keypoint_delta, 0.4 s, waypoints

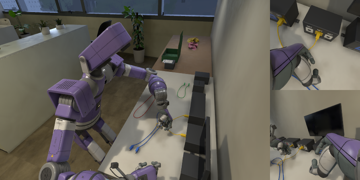R 29 677 387, 19 60 78, 97 -21 -7, 9, tips 17 30 107, 18 64 108, 6 44 74, -10 40 67. L 128 746 633, -42 70 -58, -77 -61 -18, 9, tips 18 -30 107, 18 -64 108, 6 -43 75, -10 -40 66. Base. Camera 817, -3 57 82, 100 6 0

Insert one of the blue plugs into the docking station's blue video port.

R500500500495502500504500499t500500500i500500500m500500500r500500500 L412481459528550549530531538t500500500i500500500m500500500r500500500 B500500500
